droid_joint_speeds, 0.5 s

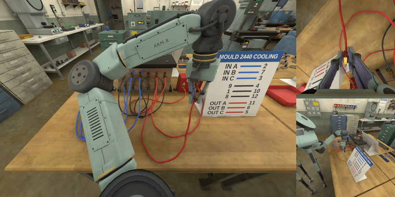R joints -19 113 56 109 -128 -103 -54, 475 -276 149, -8 -12 -99, 77 63 -14, 14. Torso joints 537. Base. Head -14 41. Camera 237 -21 405, 73 -19 -66, -25 -97 0

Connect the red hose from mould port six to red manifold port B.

[-0.06, -0.06, 0.19, -0.41, 0.16, 0.11, -0.17, 1.00, 0.002, 0.000, 0.000, 0.000, 0.00, 0.00]
